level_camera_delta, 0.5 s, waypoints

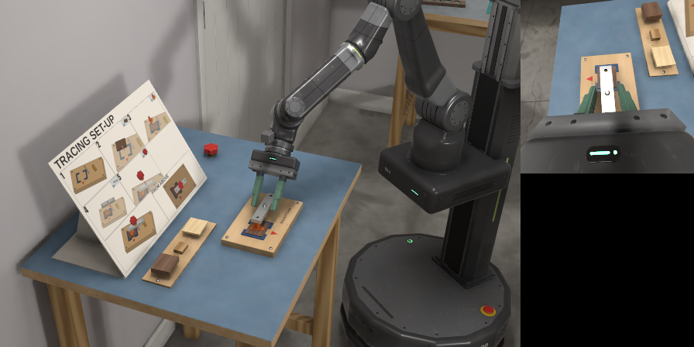R 14 969 1341, -24 74 -63, -93 0 36, 38. Base. Camera 1030, 0 55 84, 100 0 0

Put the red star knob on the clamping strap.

R494476524504504498514 B500500500
